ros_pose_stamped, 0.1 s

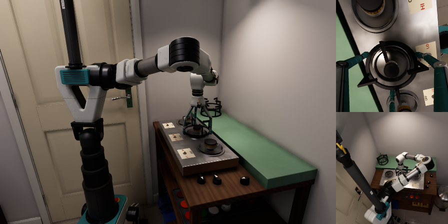R 154 -572 892, 1 1 -100, 42 91 1, 152, tips 0 -83 199, 70 42 199, -71 43 200. Base. Camera -843 -543 1335, 94 13 -32, 12 -99 -3
pose: {position: {x: 0.1544, y: -0.5724, z: 0.8921}, orientation: {x: 0.215, y: 0.977, z: 0.003, w: 0.002}}
gripper: {position: 0.1524}
thumb: {thumb_x: 0.0000, thumb_y: -0.0826, thumb_z: 0.1995}
index: {index_x: 0.0705, index_y: 0.0420, index_z: 0.1994}
middle: {middle_x: -0.0714, middle_y: 0.0426, middle_z: 0.1998}
base: {forward: 0.0000, left: 0.0000, turn_left: 0.000}

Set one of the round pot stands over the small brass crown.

pose: {position: {x: 0.1552, y: -0.5725, z: 0.8935}, orientation: {x: 0.215, y: 0.977, z: 0.003, w: 0.003}}
gripper: {position: 0.1374}
thumb: {thumb_x: -0.0010, thumb_y: -0.0578, thumb_z: 0.2024}
index: {index_x: 0.0373, index_y: 0.0216, index_z: 0.2015}
middle: {middle_x: -0.0394, middle_y: 0.0226, middle_z: 0.2028}
base: {forward: 0.0001, left: 0.0001, turn_left: 0.000}
